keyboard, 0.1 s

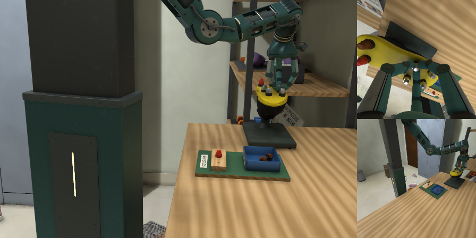R 336 201 1214, 5 100 2, -8 2 -100, 11, tips 0 -15 152, 11 6 152, -12 7 152. Base. Camera 1207, 0 25 97, 100 -1 0

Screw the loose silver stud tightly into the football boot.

> i1 e12 x11
